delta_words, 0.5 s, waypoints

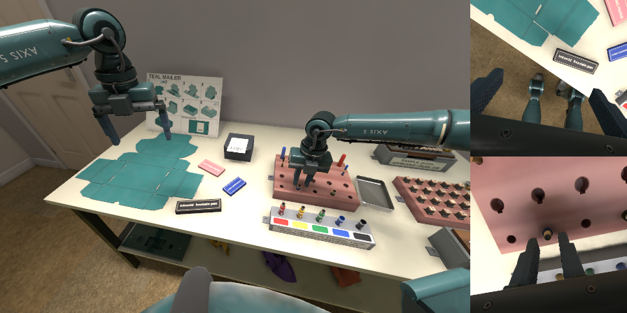R 217 429 387, 0 100 0, 98 0 -21, 25. L -226 234 357, 0 100 0, 98 0 19, 110. Base. Camera 514, 0 64 77, 100 0 0

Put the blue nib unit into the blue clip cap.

R down 19 away 3 tipaway 0 L right 0 B500500500
